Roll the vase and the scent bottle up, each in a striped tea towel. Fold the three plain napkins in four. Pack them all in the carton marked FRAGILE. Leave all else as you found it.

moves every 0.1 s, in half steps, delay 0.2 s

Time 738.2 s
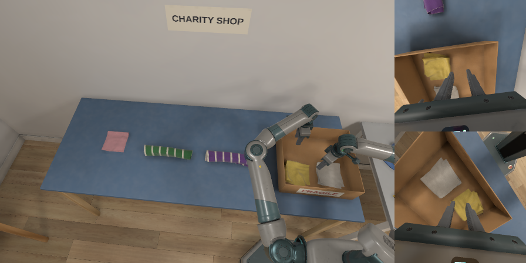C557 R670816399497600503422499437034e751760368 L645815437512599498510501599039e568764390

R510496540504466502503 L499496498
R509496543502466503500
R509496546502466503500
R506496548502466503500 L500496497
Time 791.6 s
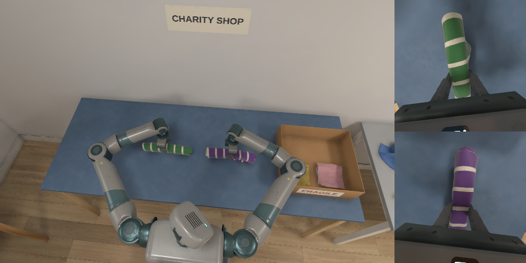C557 R549843428500600500490500400044e616780375 L449843438500600500510500599048e374780396

R499468498 L500468500
R500478497 L500478497
L500484497
R500492497
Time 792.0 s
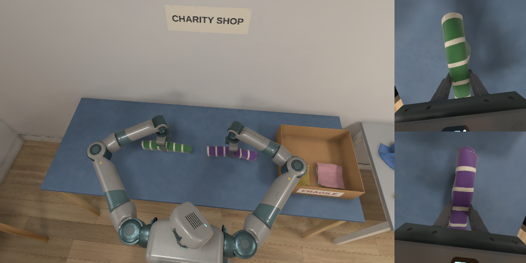C557 R549838428500600500490500400044e615777375 L449838438500600500510500599048e374777396

hold
hold
hold
hold
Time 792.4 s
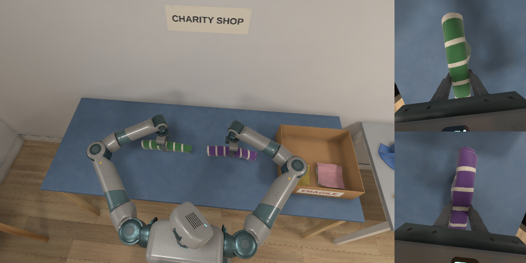C557 R549837428500600500490500400044e615777375 L449837438500600500510500599048e375777396

hold
hold
hold
hold
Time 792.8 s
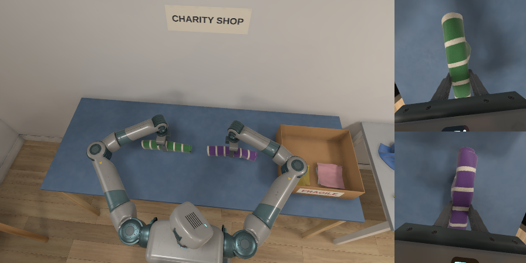C557 R549837428500600500490500400044e616777375 L449837438500600500510500599048e375777396

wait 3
R496490501 L499490498
R492482503 L498482497
R489468508 L495470496
R484458512500500500500 L494460495
R481452514 L492452496500498500500
R479450515 L492448496
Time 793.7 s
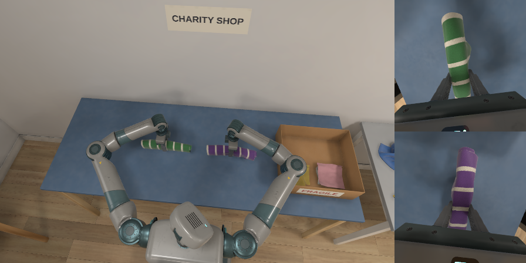C557 R548834429500600500490500400044e613775377 L448834438500600500510500599048e374775396

R479448515 L492448496
R477446517 L494448495
R479446515 L494448495
R479446515 L494446495
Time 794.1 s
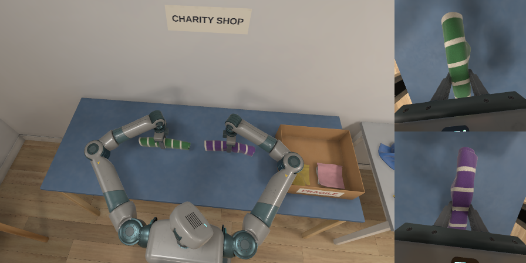C557 R544825432500600500490500400044e608771380 L447825438500600500509500600048e374771395

R479446515 L492446496
R479448515e465470513 L494446495e502472496
R477446517e463468515 L492446496e504470495
R479446515e464468512 L491448494501500502500e505470496
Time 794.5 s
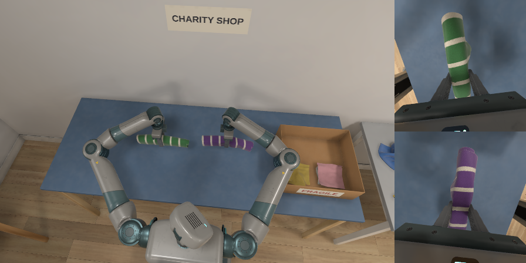C557 R541817435500600499490500400044e604767381 L445817437500600500509500600048e374768394

R479446515e463460510 L492446493e504464492
R480446517e462452506 L494448495e504456489
R481450514e462456506 L494448495e506460491
R482452513e465468506 L494454495e507470492
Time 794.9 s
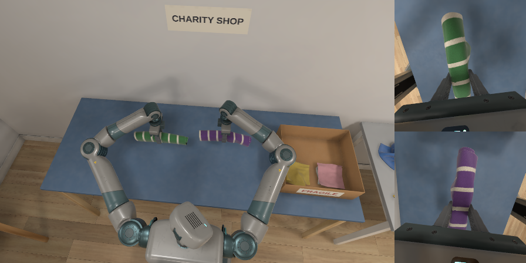C557 R536807439500600499490499400044e596758383 L444807437500600500509500600048e374759392

R486462511e470480507 L496462495e505476494
R489470508e476488508 L498472497e505478494
Re484494505 L499482498e505484496
R499490498 L500490497
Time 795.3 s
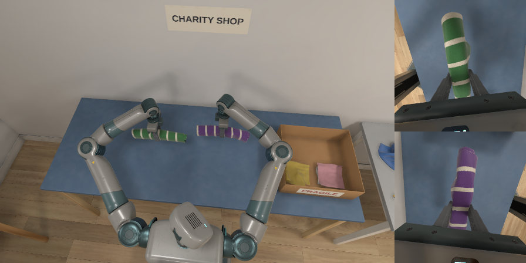C557 R533800442500600500490500400044e591753384 L443800436500600501509499600048e374754390

hold
hold
hold
hold
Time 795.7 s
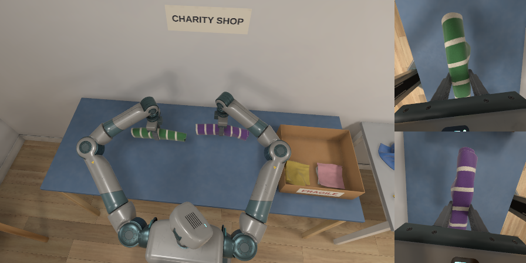C557 R532798443500600500490500400044e591752384 L443799436500600500509500600048e374753390

hold
hold
R502498496
hold
hold
R502496496
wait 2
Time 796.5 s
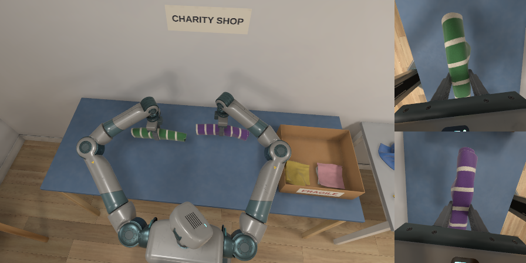C557 R533799442500600500490500400044e591752384 L443799436500600500509500600048e374753390

hold
B500499500
B500494500
B500487500
B500480500
R508496497500500503500 B500472500
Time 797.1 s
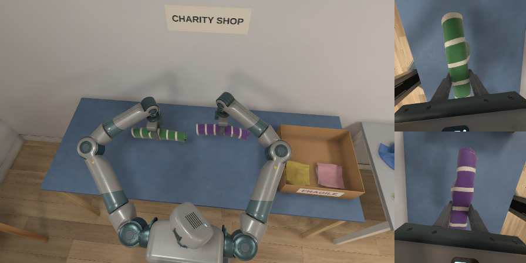C557 R533798442501600500490500400044e592752384 L443799436500600500509500600048e375753390

B500465500
B500459501
B500453501
B500447500
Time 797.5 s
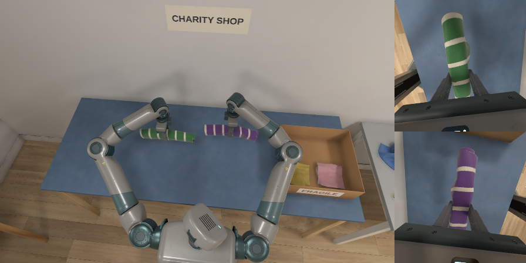C557 R550798441500600499490499400044e608753382 L460799435500600500509500600048e392753388

B500443500
B500439501
B500435501
B499432500
